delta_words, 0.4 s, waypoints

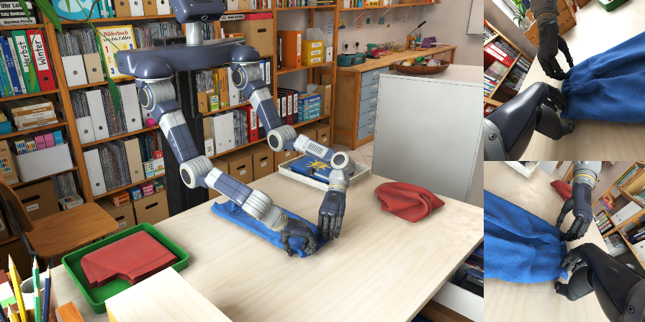R 138 698 950, 8 100 2, 94 -9 33, 32, tips 15 23 124, 21 71 125, 4 71 125, -13 70 122, -28 73 109. L 241 697 1039, -5 100 -7, 45 9 89, 34, tips 15 -22 124, 21 -71 125, 4 -71 125, -13 -71 122, -27 -74 109. Base. Camera 717, -2 38 92, 100 5 0

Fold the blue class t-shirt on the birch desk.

R down 3 near 1 tipaway 0t500500500i500500500m500500500r500500500l500500500 L down 4 near 1 tipaway 0 open 1t500500500i500500500r500500500l500501501 B500500500
